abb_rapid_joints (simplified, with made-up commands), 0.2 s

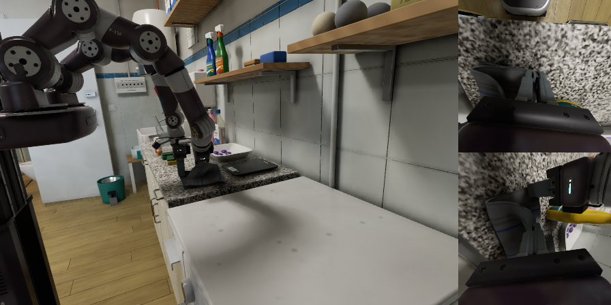R joints -2 47 53 58 78 46 -59, 485 -15 102, 9 70 -70, 8 70 71, 3. L joints -19 56 24 87 -8 12 19, 429 70 47, 1 3 -100, 13 99 3, 14. Torso joints 876. Camera 233 -906 357, 38 89 -24, 91 -41 -6
T_ROB_R: MoveAbsJ [-2.4,46.6,53.2,57.7,77.6,45.7,-58.9], v10, fine, tool0;
T_ROB_R: g_MoveTo 2.5;
T_ROB_L: MoveAbsJ [-18.8,56.4,24.3,87.1,-7.8,12.1,18.7], v10, fine, tool0;
T_ROB_L: g_MoveTo 14.1;
Set_torso [876.1];

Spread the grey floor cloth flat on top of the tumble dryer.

T_ROB_R: MoveAbsJ [-2.4,46.6,53.2,57.6,77.7,45.8,-59.0], v10, fine, tool0;
T_ROB_R: g_MoveTo 0.0;
T_ROB_L: MoveAbsJ [-18.9,56.0,24.3,87.5,-7.7,12.3,18.6], v20, fine, tool0;
